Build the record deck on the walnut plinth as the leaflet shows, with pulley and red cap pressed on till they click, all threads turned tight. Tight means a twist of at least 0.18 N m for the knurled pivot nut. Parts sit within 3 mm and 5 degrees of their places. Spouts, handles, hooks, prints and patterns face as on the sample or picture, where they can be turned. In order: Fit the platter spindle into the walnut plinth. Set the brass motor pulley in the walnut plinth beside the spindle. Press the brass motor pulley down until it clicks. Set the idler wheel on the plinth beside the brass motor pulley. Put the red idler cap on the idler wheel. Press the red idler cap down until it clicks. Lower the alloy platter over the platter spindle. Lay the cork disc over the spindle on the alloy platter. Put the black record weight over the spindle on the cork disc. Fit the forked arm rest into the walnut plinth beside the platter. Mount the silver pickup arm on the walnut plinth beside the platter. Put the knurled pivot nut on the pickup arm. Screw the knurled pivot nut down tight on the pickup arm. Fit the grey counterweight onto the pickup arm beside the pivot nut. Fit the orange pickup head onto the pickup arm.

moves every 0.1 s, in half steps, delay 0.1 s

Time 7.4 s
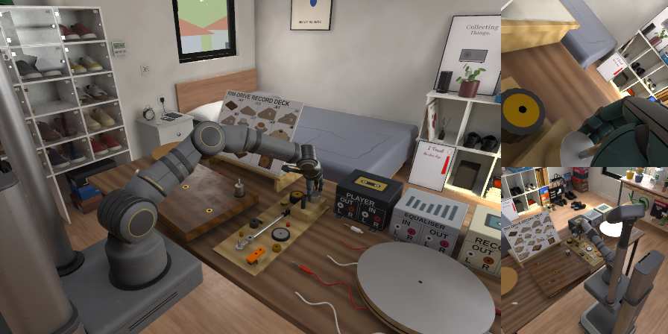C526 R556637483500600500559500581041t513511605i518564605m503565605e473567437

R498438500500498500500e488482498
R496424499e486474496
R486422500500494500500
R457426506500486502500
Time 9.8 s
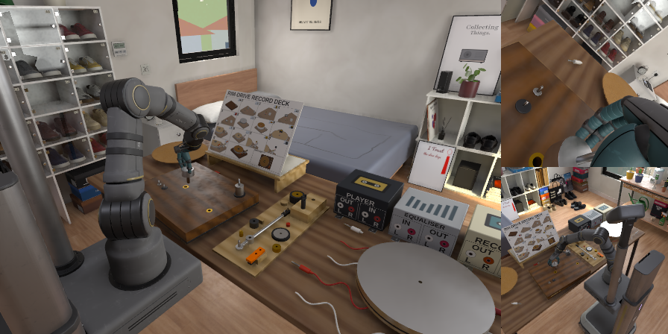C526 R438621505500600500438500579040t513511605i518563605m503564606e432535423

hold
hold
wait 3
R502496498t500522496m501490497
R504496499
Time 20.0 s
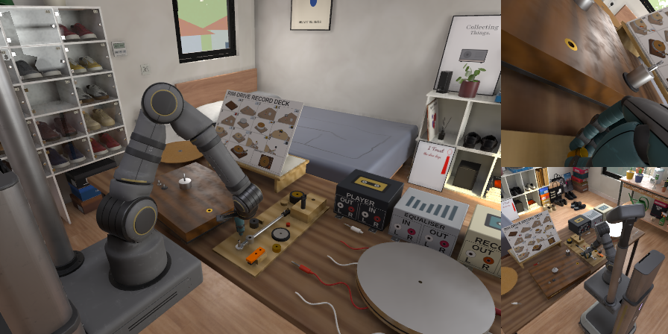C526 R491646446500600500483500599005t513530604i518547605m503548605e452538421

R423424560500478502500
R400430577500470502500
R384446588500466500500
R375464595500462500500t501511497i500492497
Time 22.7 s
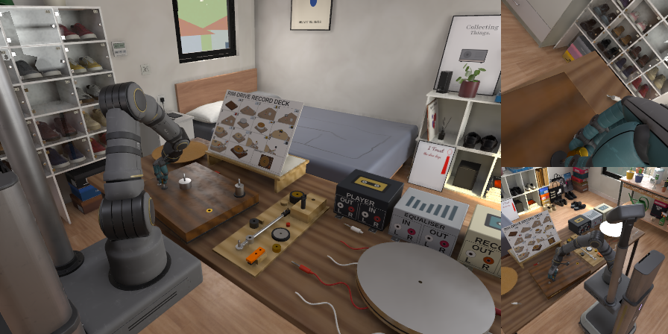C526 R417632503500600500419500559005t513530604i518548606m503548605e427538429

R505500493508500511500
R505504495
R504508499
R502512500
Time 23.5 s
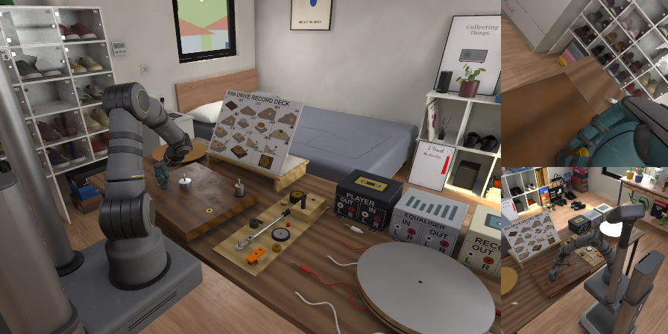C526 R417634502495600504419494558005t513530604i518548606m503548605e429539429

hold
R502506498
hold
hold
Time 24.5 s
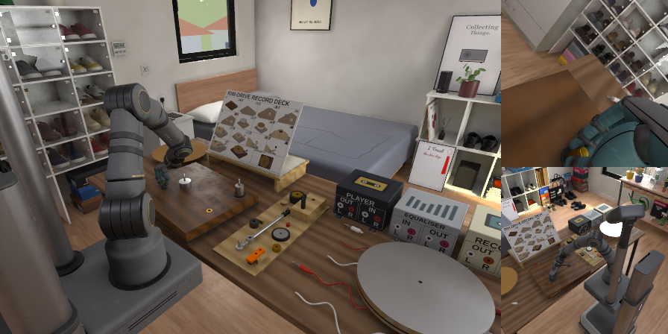C526 R417636502495600504419494558006t512530604i518549606m503549606e429539430

R502486498t500498500i500502500m500502500
R502474498t500497500i500502500m500503500
R502466498t500492500i500510499m500508499
R500468500t500489500i500512499m500511499
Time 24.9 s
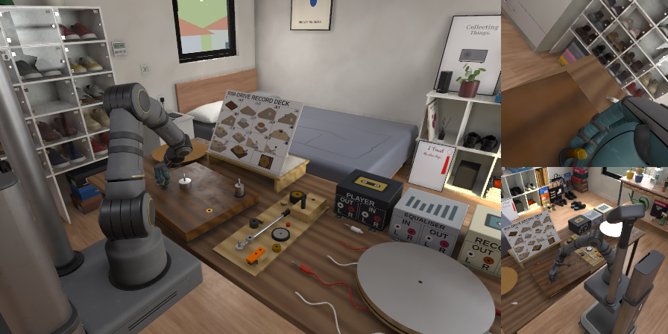C526 R417634502495600504419494558011t512527604i518551606m503552606e429539429

R493478509498500498500t500491500i500509499m500508499
R483490520497500495500
R476500529495500493500
R471504530493500491500
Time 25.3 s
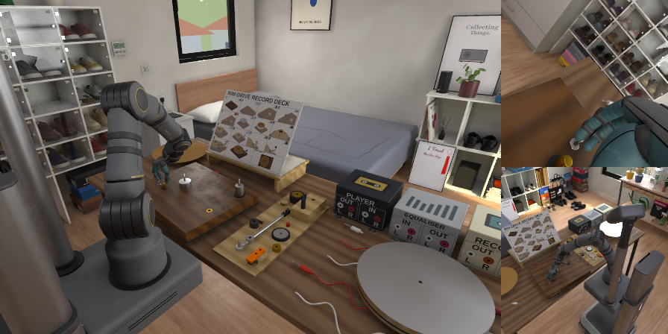C526 R416630503496600503419495558031t512518604i518561605m503561605e429538428

R478502523
hold
hold
hold
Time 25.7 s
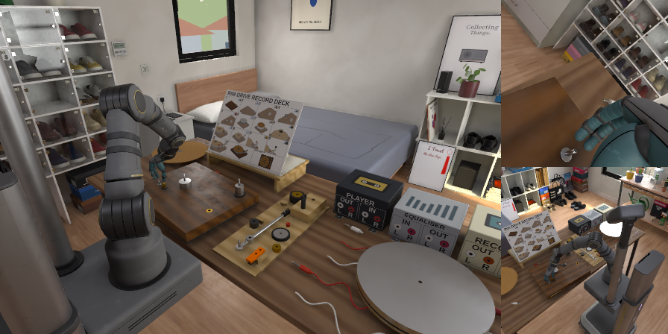C526 R412631507500600500419500558032t512517604i518562605m503561605e426540431

R502504498
R502508498
R502512500
R502512500
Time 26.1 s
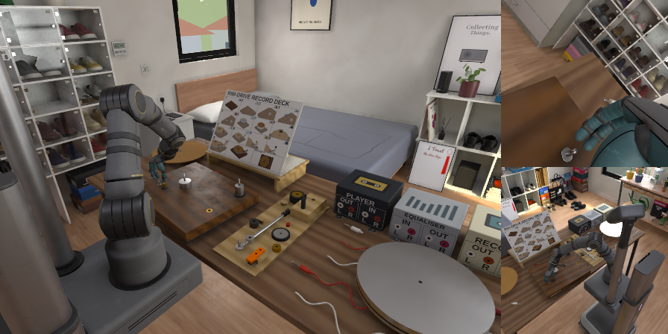C526 R412632507500600500419500558032t512517604i518562605m503561605e426540431

R502514500
R502518498
R500522498
R500526498t501500501e495510509
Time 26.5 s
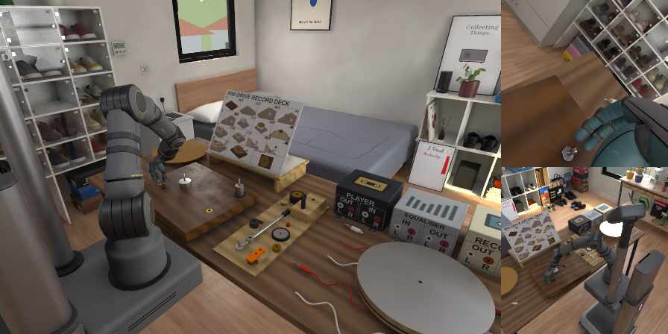C526 R412632507500600500419500558032t512517604i518562605m503561605e426540431

hold
Rt501501501
R502524500
hold
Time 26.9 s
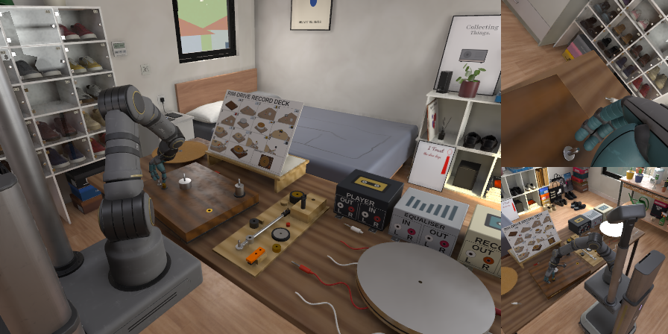C526 R412632507501600500419501559032t512517604i518562605m503561605e425541432

Rt502501501
R500524500501500504500
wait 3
R500506498t501493501i500507500m500507500
R503490496t501486501i500512500m500512500
R516482490t502477500i500517500m500517500
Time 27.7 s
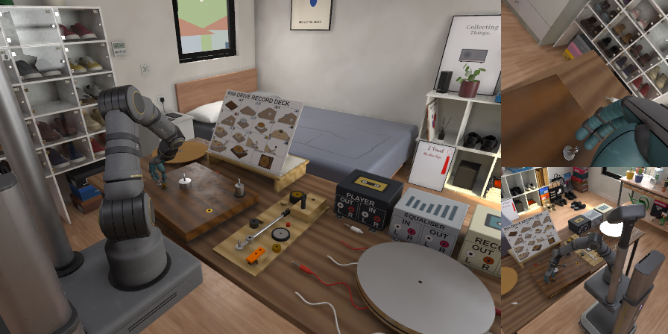C526 R412632507501600499419501559036t512516604i518565605m503565605e425541432

R537476479502504502500t502473498i500514500m500515500
R570468462502506502500t500488499
R597462445502510502500t499499500
R623458431500510502500
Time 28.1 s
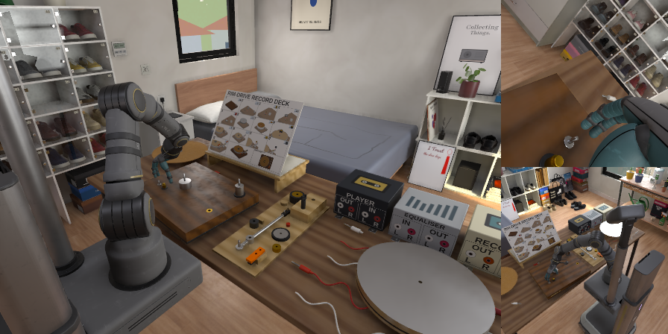C526 R419628504500600500420500560076t514492604i518581605m503581605e427538428

R636460423500512500500t499504500
R643474419498512500500
R645490418498514500500
R647510416498514500500e528496488
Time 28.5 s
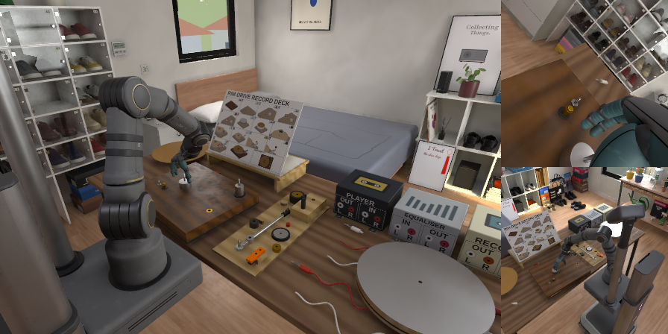C526 R441623491500600500425499566072t513497604i518581605m503582605e434533418

R647522416500512500500
R647528416500512500500
R647530416500512500500
R647532416498514500500
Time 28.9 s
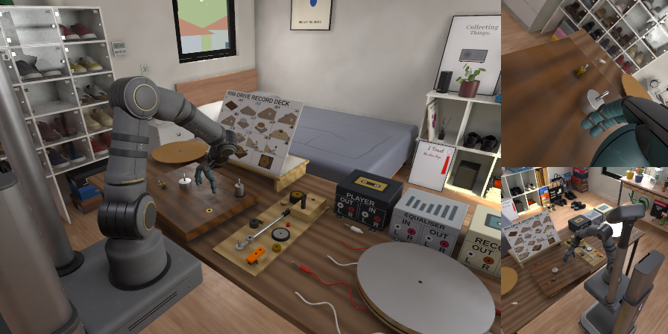C526 R465626478499600501430499571072t513497604i518581605m503582605e439533417

R647532418498514498500
R645536418498514498500e567540542
R645538418498514498500e575550541
R643544417500512500500e585560539
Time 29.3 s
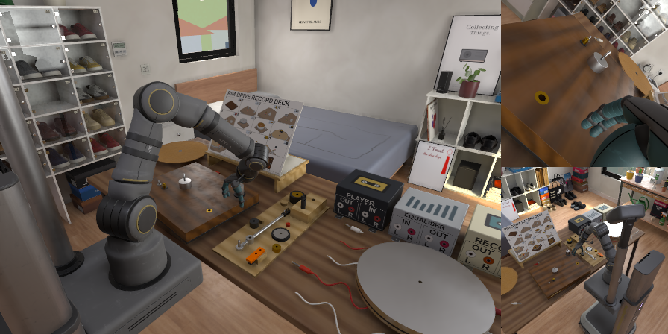C526 R489631464500600500435499576072t513497604i518581605m503582605e448537423

R643546419500512500500
R636550423500512500500
R626552427500512498500
R597544443
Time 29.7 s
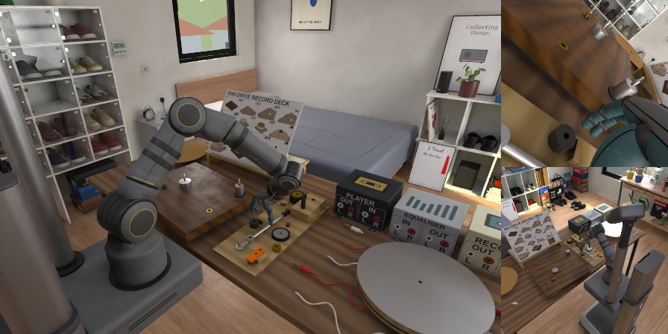C526 R512639451499600500441499581072t513497604i518581605m503582605e464548428

R568534459500506498500
R537518479
R518508490
hold
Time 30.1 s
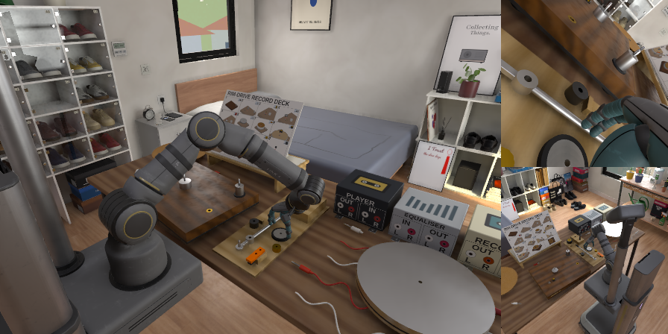C526 R524644444500600500443499582072t513497604i518581605m503582605e475557427

hold
R500500500
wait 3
R498500502
hold
hold
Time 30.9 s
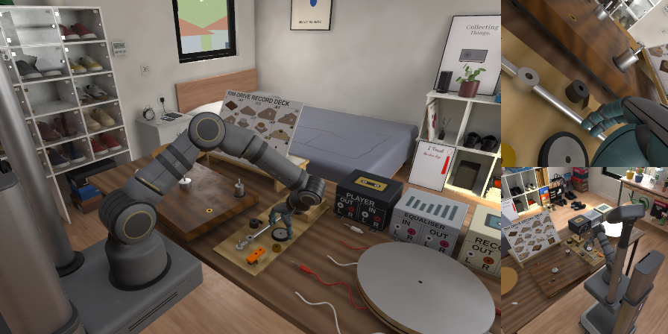C526 R524645444500600500444500583072t513497604i518581605m503582605e475557426

R500500500
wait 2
R500510500t500502500i500498500m500498500
R500520502
R500524502e506516511
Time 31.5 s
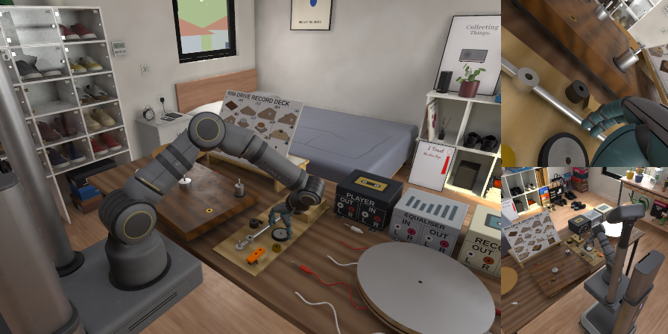C526 R524645444500600500444500583071t513497604i518581605m503582605e475557426

R500522502
R500514500
hold
hold
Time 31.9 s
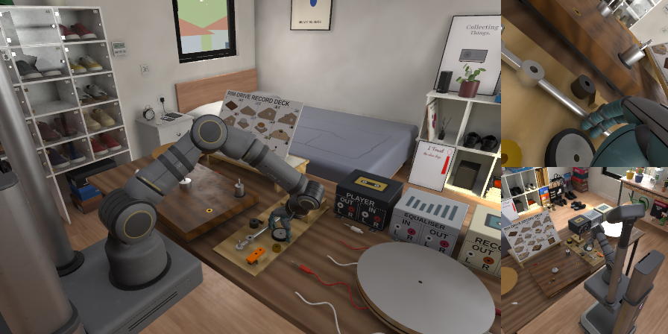C526 R523649444500600500444500583068t513499604i518579605m503580605e476559428

hold
Rt500504500i500497500m500497500
R502500500t500506500i500495500m500495500
Rt500506500i500495500m500495500
Rt500506500i500495500m500495500
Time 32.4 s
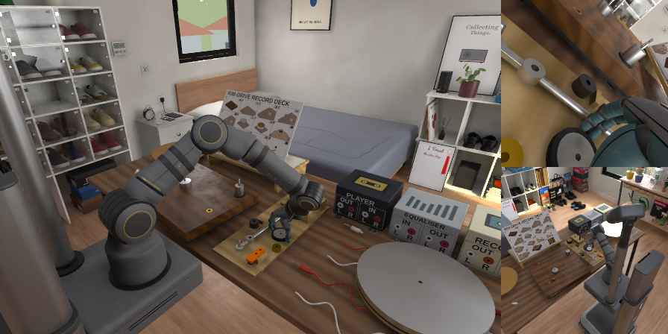C526 R524649444500600500444500583060t513503604i518576605m503577605e476560428

Rt500506500i500495500m500495500
Rt500501500i500499500m500495500
Rt500502500m501500500
Rt500509500i499495500m500498500
Rt501516500i499491500m500497500
Rt501519499i499488500m500495500
R500498500m500494500
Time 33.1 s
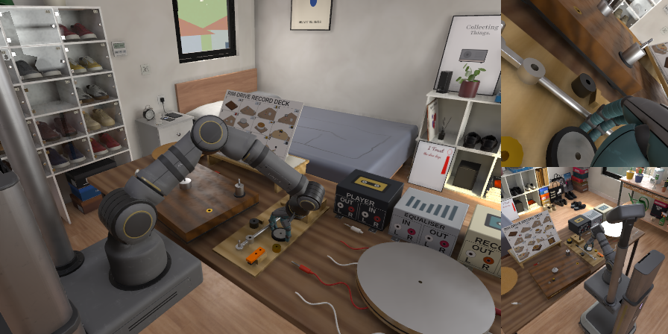C526 R524649444500600500444500583054t513506604i518573605m503574605e476560428

R500490500i500487499m500493499
R496480501
R478464513500496500500
R454450528500490500500
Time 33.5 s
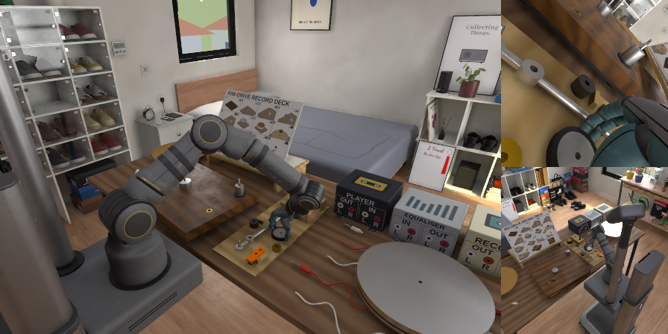C526 R524648444500600500444500583053t513507605i518573605m503573605e476559428

R416444549500482500500
R385444566500474502500
R363448579500470502500e404434504
R355450584500468502500e403440498
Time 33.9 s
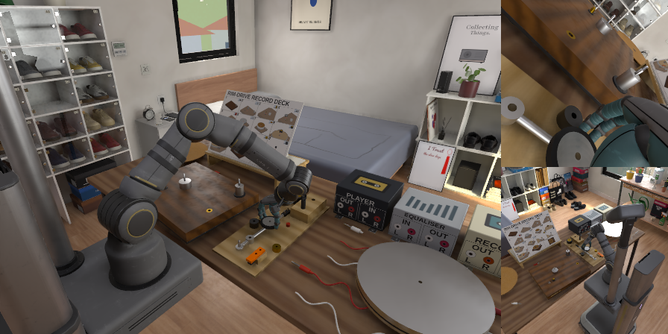C526 R513640451500600500437500578053t513507605i518572605m503573605e466550428

R350454586500466500500e407448489
R348456585500466500500e416454480
R348458587500466502500
R350458588500466502500
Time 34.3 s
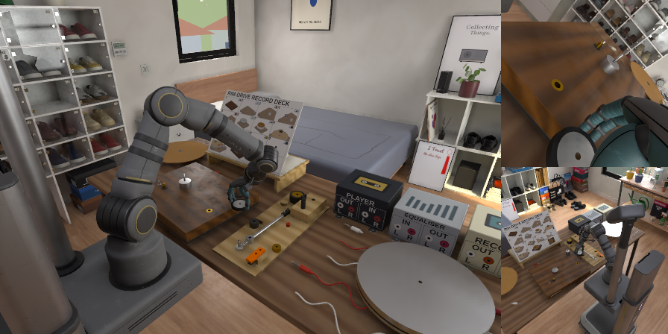C526 R488632465500600500424500564053t513507605i518572605m503573605e450541427

R350460588500466502500
R350460588500466502500
R348462587500466500500
R348462587500468502500e454502512
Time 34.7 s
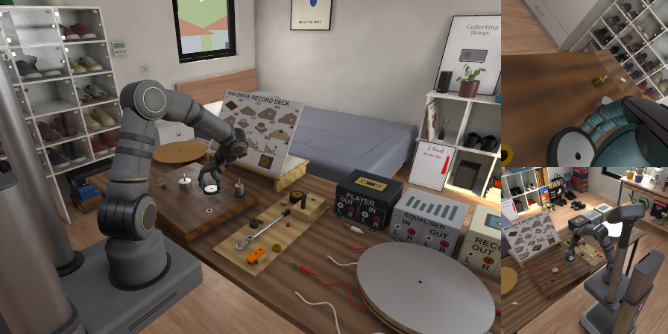C526 R463625480500600500412500548053t513507605i518572605m503573605e441536424

R348468587502468500500
R350480586502468502500
R352502586502466502500
R357524583500468502500
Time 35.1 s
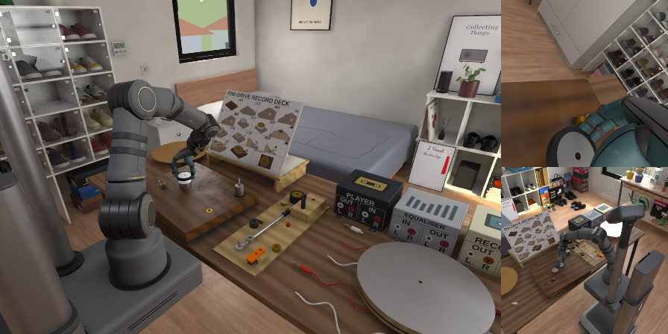C526 R438620494500600500405500531053t513507605i518572605m503573605e433537427

R372542575500472500500
R394552560502476500500e465554562
R430550540502484500500
R463540521
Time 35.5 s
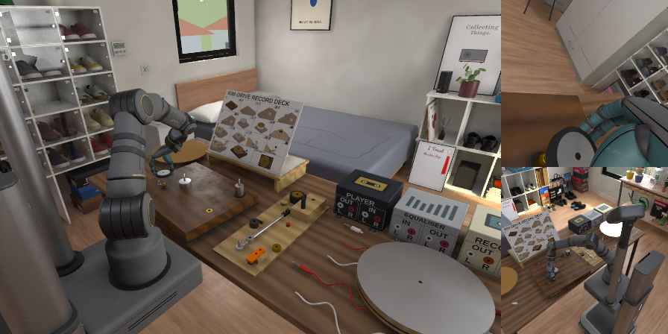C526 R415625507500600499401501514053t513507605i518572605m503573605e428545437

R487524508
hold
R502502500502500502500
hold
